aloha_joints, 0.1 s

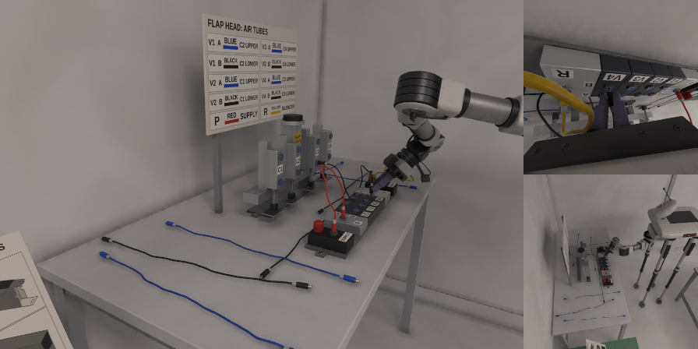R joints -34 104 112 132 128 94 46, 685 -78 925, 60 36 -72, -51 86 0, 11. Torso joints 687. Base. Camera 402 1074 1300, 51 -81 -28, -85 -53 1
[-0.590, 1.817, 1.951, 2.302, 2.232, 1.640, 0.808, 0.10, 0.687, 0.000, 0.000, 0.000]

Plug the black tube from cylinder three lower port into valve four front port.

[-0.585, 1.809, 1.963, 2.298, 2.242, 1.638, 0.803, 0.00, 0.687, 0.000, 0.000, 0.000]
